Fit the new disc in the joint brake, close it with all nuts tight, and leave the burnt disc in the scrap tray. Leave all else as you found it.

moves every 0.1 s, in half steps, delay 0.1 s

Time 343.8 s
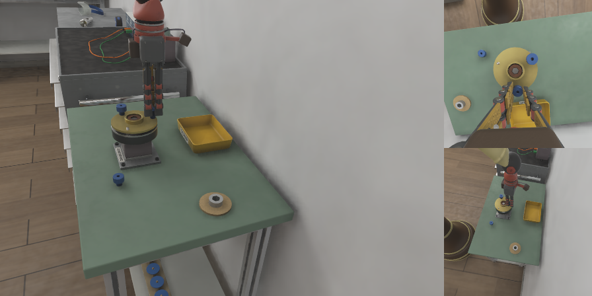C533 R463595435500600500465500594024e393461387

hold
R498496497500508500500
R498496497500546500500
R498496497500588500500
R498496497500606500500
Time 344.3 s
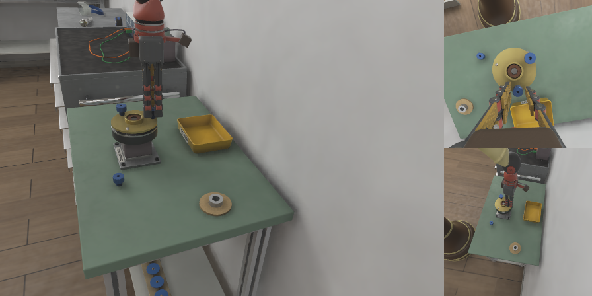C533 R463595435500600500472500596033e393461387

R499496498500610500500
R499496498500610500500
R498496497500610500500
R498496497500612500500
R498496497500612500500
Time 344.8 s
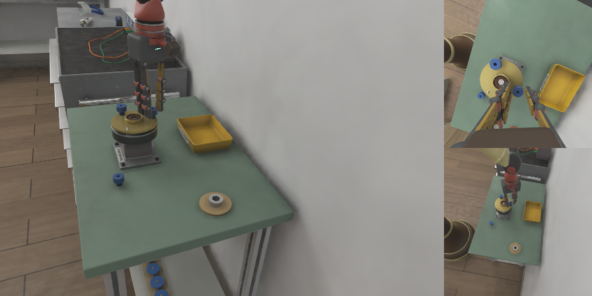C533 R463595435500600500572500569033e393461387

R498496497500610500500
R498496497500610500500
R499496498500610500500
R499496498500610500500
R498496497500610500500
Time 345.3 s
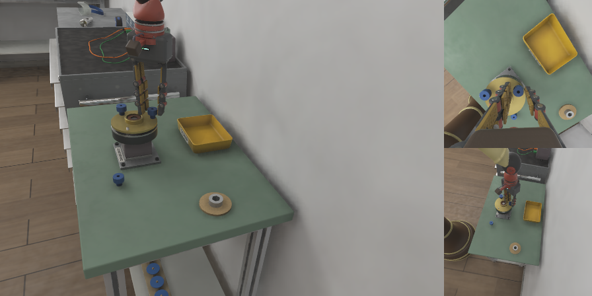C533 R463595435500600500596500472033e393461387

R498496497500612500500
R498496497500612500500
R498496497500610500500
R498496497500610500500
R498496497500610500500
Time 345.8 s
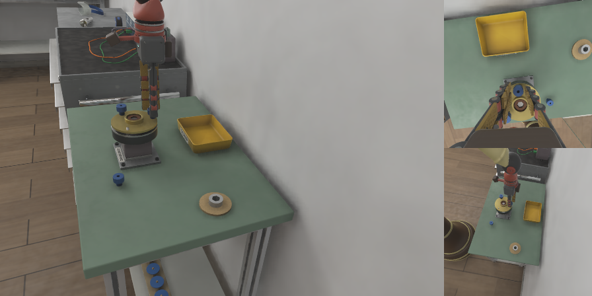C533 R463595435500600500534500406033e393461387

R498496497500610500500
R499496498500610500500
R499496498500612500500
R498496497500612500500
R498496497500610500500
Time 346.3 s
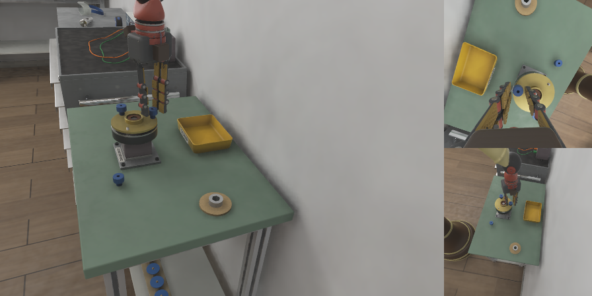C533 R463595435500600500429500430033e393461387

R498496497500602500500
R498496497502564499500
R499496498502524499500
hold
R498496497500500500467
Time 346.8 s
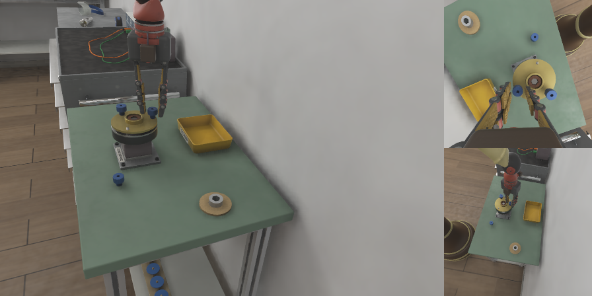C533 R463595435500600500400500493033e393461387

hold
hold
hold
hold
hold
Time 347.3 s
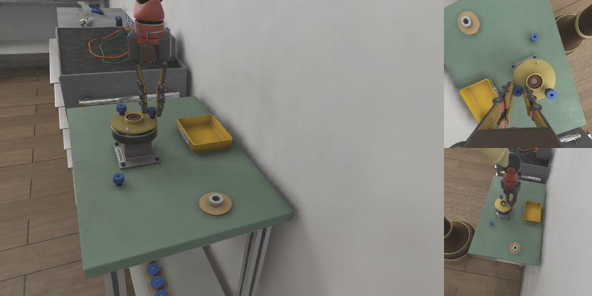C533 R463595435500600500400500493023e393461387

hold
hold
hold
hold
hold
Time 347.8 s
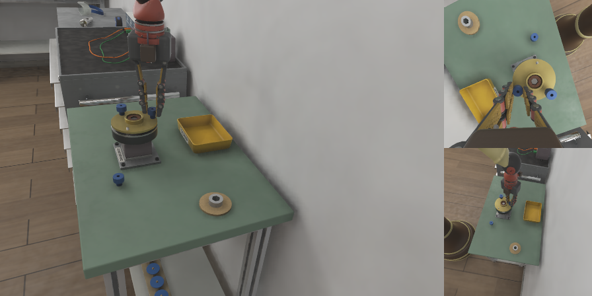C533 R463595435500600500400500493022e393461387

hold
R498496497500454500500
R498496497500406500500
R498496497500390500500
R499496498500390500500
R499496498500390500500
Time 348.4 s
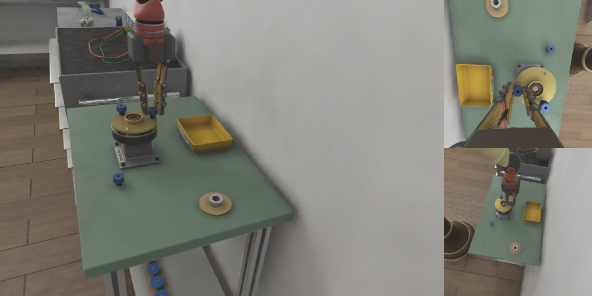C533 R463595435500600500413500451022e393461387

R499496498502390499500
R499496498502388499500
R499496498502388499500
R499496498502390499500
R497496500502390499500
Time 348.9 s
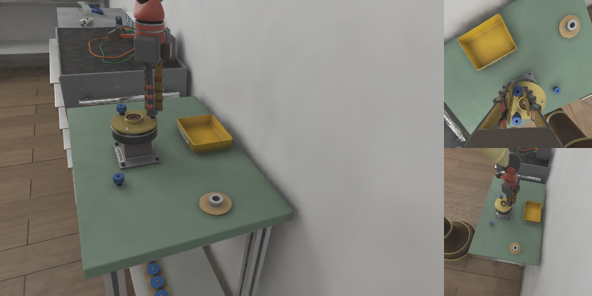C533 R463595435500600500509500400022e393461387

R497496500500390500500
R497496500500388500500
R497496500501388502500
R497496500501390502500
R496496498500390500500
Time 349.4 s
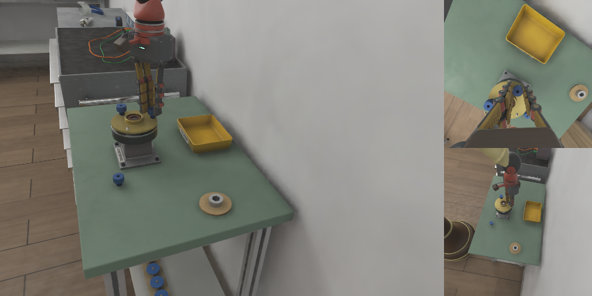C533 R464595435500600500590500457022e393461387

R496496498501390502500
R496496498501388502500
R496496498500388500500
R496496498500390500500
R496496498501390502500
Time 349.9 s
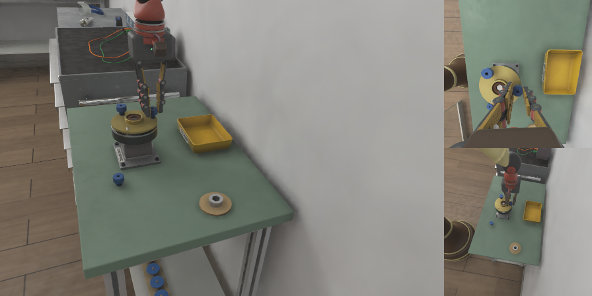C533 R464595435501600499583500556022e393461387

R496496498501390502500
R496496498500390500500
R495496496500388500500
R496496495500396500511
R496496495500436500500
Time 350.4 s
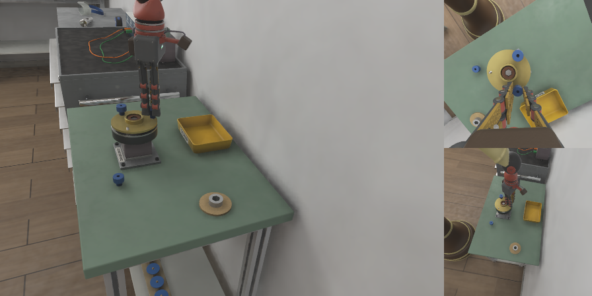C533 R464595435500600500493500600022e393461387

R498496497501478502500
hold
R498496497500500500500
hold
R498496497500508500500
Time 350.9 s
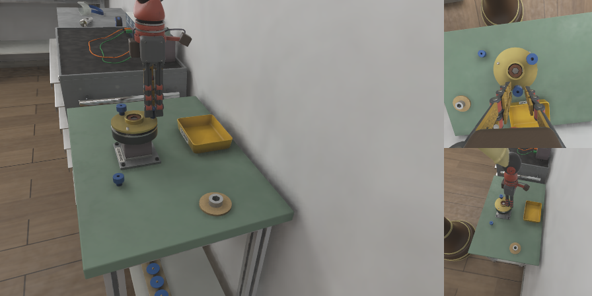C533 R463595435500600500465500594033e393461387

R498496497500546500500
R498496497500588500500
R498496497500608500500
R499496498500610500500
R499496498500610500500
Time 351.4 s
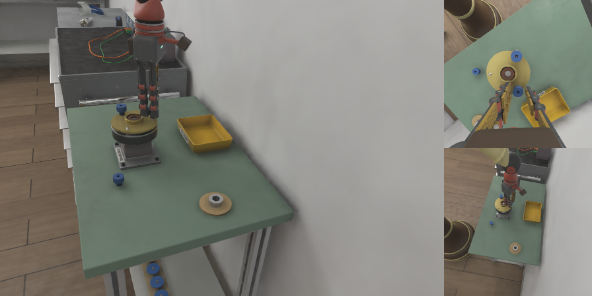C533 R463595435500600500519500598033e393461387

R498496497500610500500
R498496497500612500500
R498496497500612500500
R498496497500610500500
R498496497500610500500
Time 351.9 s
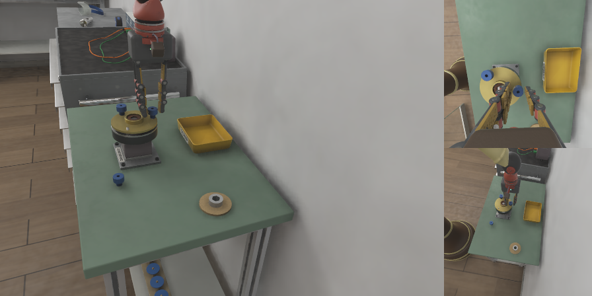C533 R463595435500600500594500533033e393461387

R499496498500610500500
R499496498500610500500
R498496497500610500500
R498496497500612500500
R498496497500612500500
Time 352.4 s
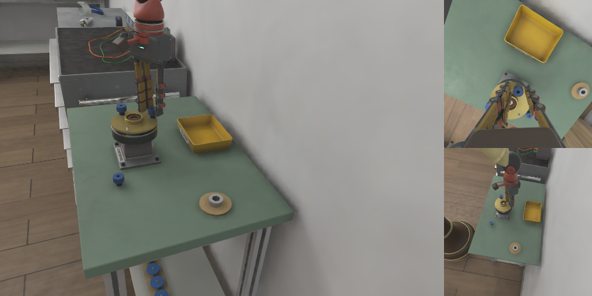C533 R463595435500600500583500444033e393460387

R498496497500610500500
R498496497500610500500
R498496497500610500500
R499496498500610500500
R499496498500610500500
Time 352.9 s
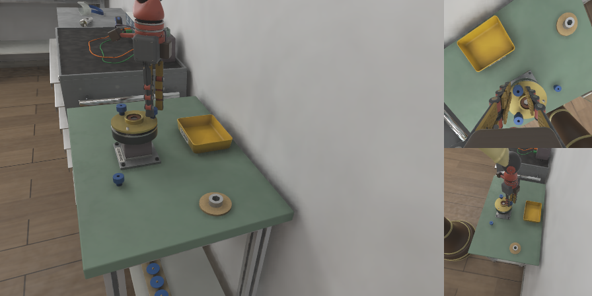C533 R463595435500600499484500401033e393461387

R498496497502612499500
R498496497502612499500
R498496497500610500500
R498496497500602500500
R499496498500564500500
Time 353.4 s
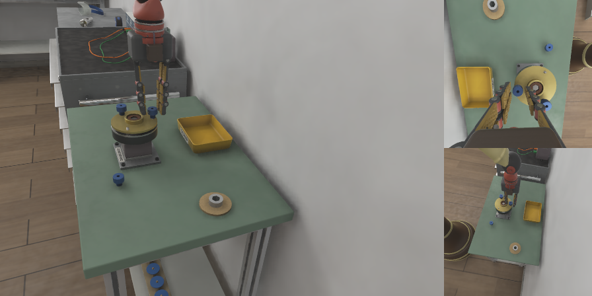C533 R463595435500600500411500455033e393461387

R499496498500524500500
R498496497
R498496497502500499467
hold
hold
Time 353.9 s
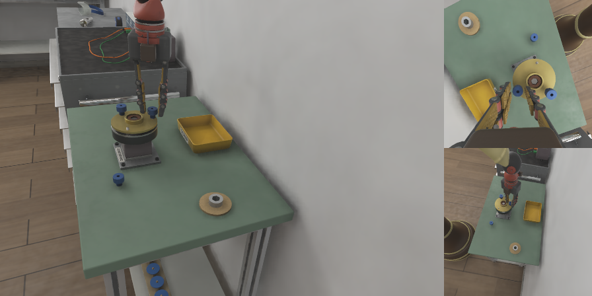C533 R463595435500600500400500493033e393461387

hold
hold
hold
hold
hold
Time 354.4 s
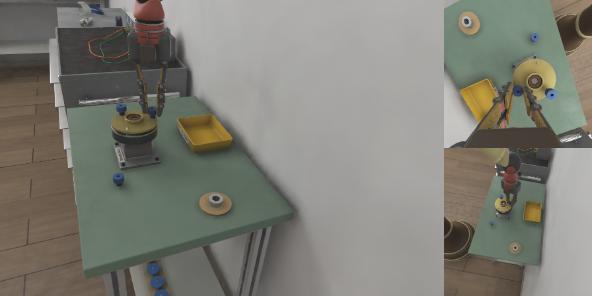C533 R463595435500600500400500493023e393461387

hold
hold
hold
hold
R498496497500452500500
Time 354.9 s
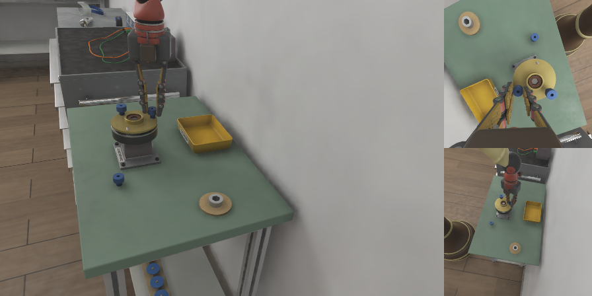C533 R463595435500600500400500493022e393460387

R498496497500406500500
R498496497500390500500
R498496497500390500500
R498496497500390500500
R498496497500390500500
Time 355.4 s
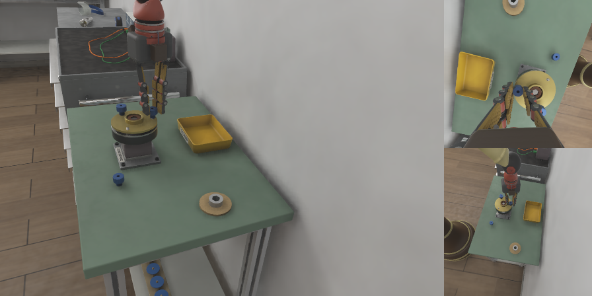C533 R463595435500600500432500426022e393461387

R498496497500390500500
R498496497500388500500
R498496497500388500500
R498496497500390500500
R499496498500390500500
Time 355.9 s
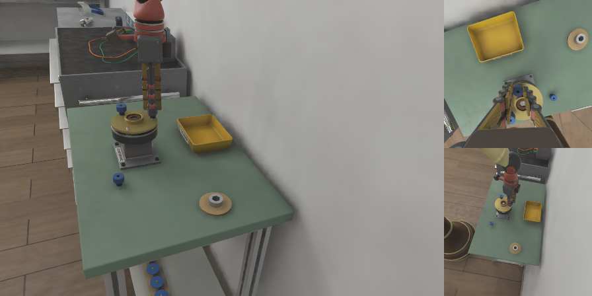C533 R463595435500600500529500404022e393461387

R499496498500390500500
R499496498500388500500
R499496498500388500500
R499496498500390500500
R499496498500390500500
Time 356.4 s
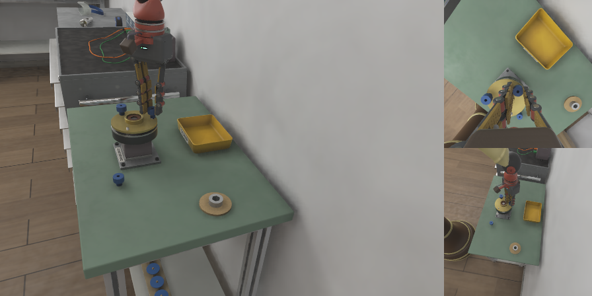C533 R463595435500600500597500477022e393461387

R498496497500390500500
R496496498500388500500
R496496498500388500500
R496496498500390500500
R496496498500390500500
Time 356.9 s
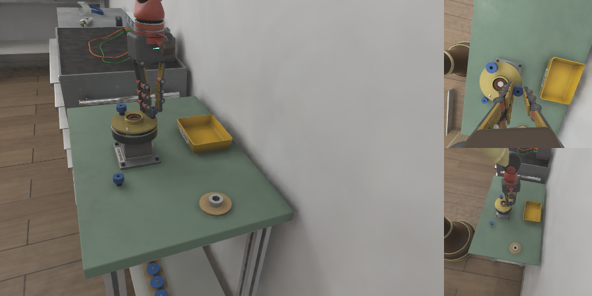C533 R463595435500600500576500565022e393461387

R496496498501388502500
R496496498501388502500
R496496498500398500511
R496496498500436500500
hold
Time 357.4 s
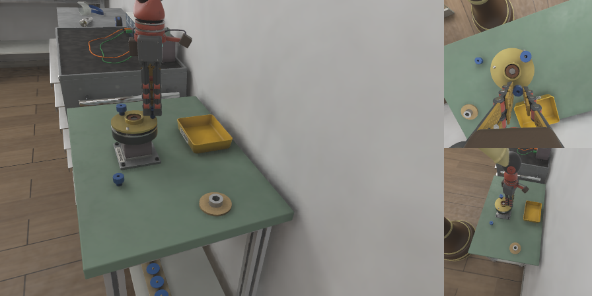C533 R464595435500600500475500597022e393460387

hold
R496496498500500500500
R498496497
hold
hold
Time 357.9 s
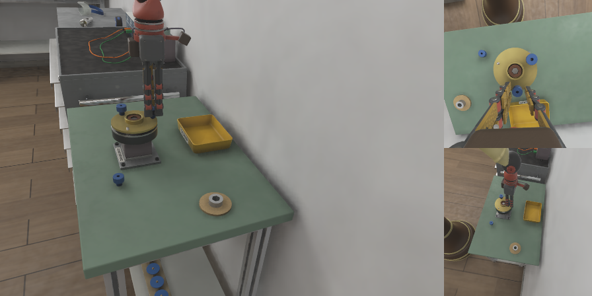C533 R463594435500600500465501594033e393460387

R499496496501508502500
R498496497500546500500
R499496498500588500500
R497496500502606499500
R498496497500610500500
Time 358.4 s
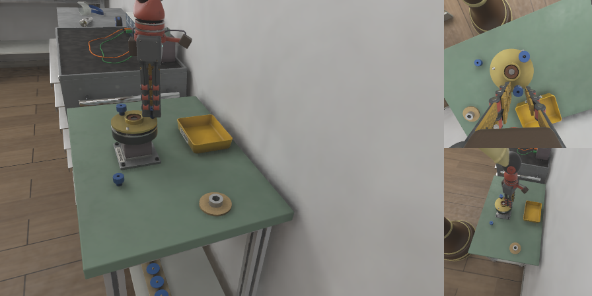C533 R463595435500600500488500599033e393461387

R498496497500610500500
R498496497500610500500
R498496497500610500500
R498496497500610500500
R498496497500610500500
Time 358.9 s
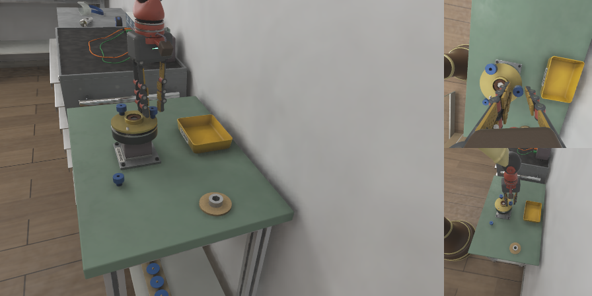C533 R463594435500600500585500553033e393460387

R498496497500610500500
R499496498500610500500
R499496498500610500500
R498496497500608500500
R498496497500608500500
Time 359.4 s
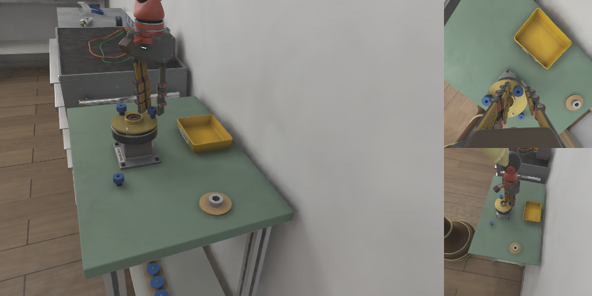C533 R463594435500600500593500464033e393460387

R498496497500610500500
R498496497500610500500
R498496497500610500500
R499496498500610500500
R499496498500610500500
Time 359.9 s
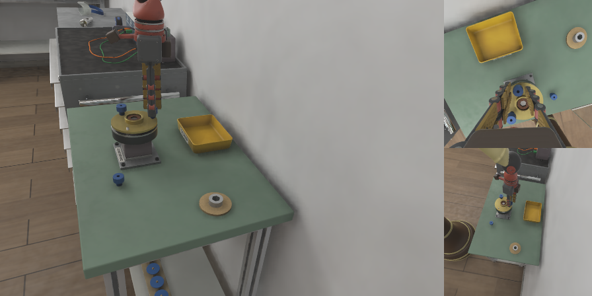C533 R463594435500600500507500400033e393460387

R498496497502610499500
R498496497502610499500
R498494497500610500500
R498496497500610500500
R498496497500610500500
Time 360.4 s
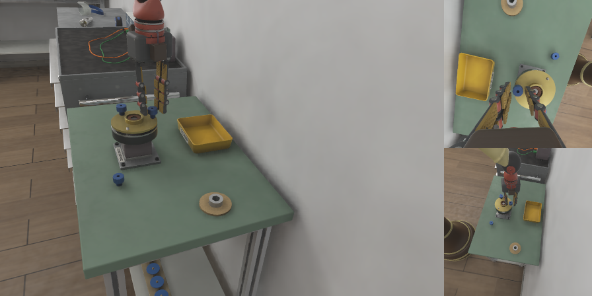C533 R463594435500600500424500435033e393460387

R498496497500610500500
R499496498500602500500
R499496498502564499500
hold
R498496497500502500500
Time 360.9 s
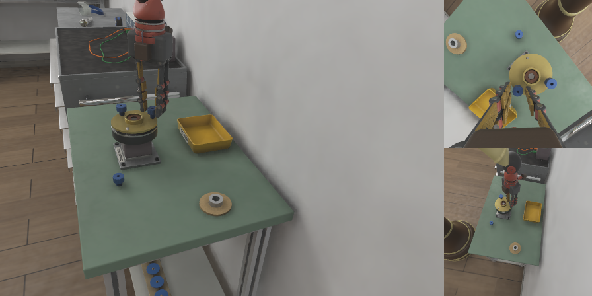C533 R463594435500600500404500529033e393461387

R498498497500500500467
hold
R498496497
hold
hold
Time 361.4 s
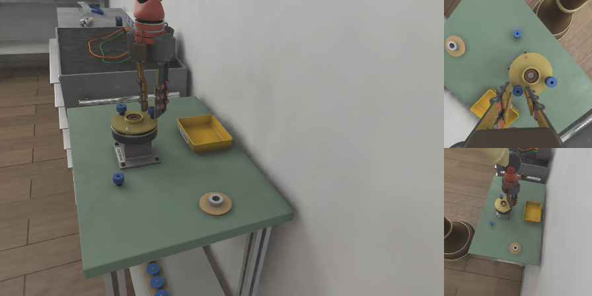C533 R463595435500600500405500530029e393460387

hold
hold
hold
hold
hold
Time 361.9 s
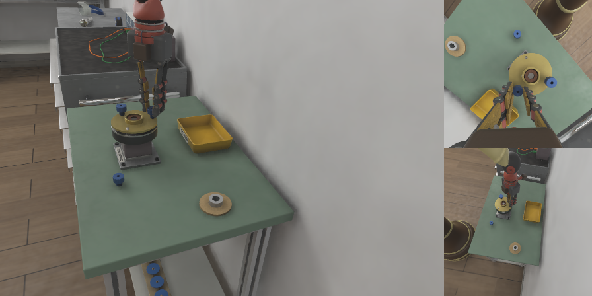C533 R463595435500600500405500530022e393460387

R498496497500454500500
R498496497500408500500
R498496497500392500500
R498496497500390500500
R498496497500390500500
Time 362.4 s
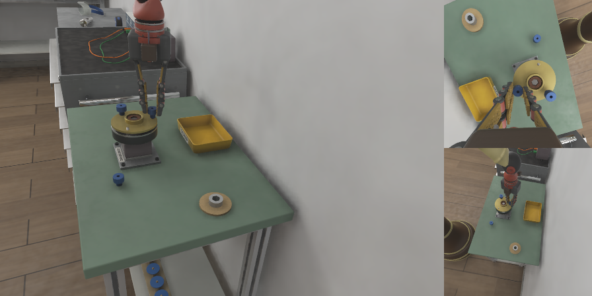C533 R463595435500600500403500477022e393460387

R498496497500390500500
R499496498500390500500
R499496498500390500500
R499496498500390500500
R499496498500390500500
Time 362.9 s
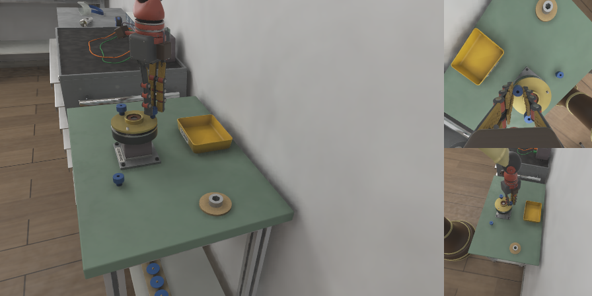C533 R463594435500600500461500408022e393461387

R499496498500390500500
R499496498500390500500
R499496498500390500500
R499496498500390500500
R496496498500390500500
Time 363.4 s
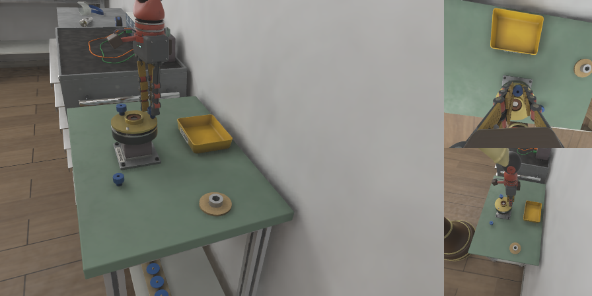C533 R463594435500600500567500426022e393461387

R496496498500390500500
R496496498501390502500
R496496498501390502500
R496496498500390500500
R496496498500390500500
